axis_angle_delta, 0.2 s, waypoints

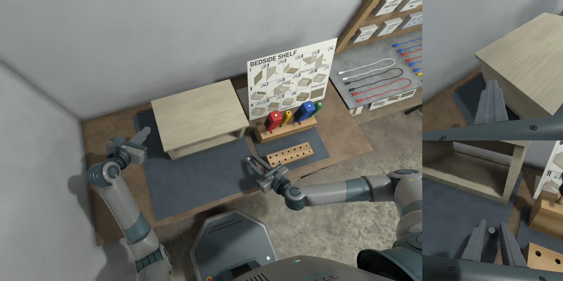R 447 -174 892, 81 22 -54, 27 -96 0, 26. L 658 216 1043, 67 -47 -57, -58 -82 0, 0. Base. Camera 269 78 1810, 33 -11 -94, -32 -95 0

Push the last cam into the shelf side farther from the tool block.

right position: 0.8 0.3 -1.1; rotation: -0.75 0.32 0.58 0.4
left position: 0.0 0.0 0.0; gripper: 0.0
base: 0.0 0.0 0.0
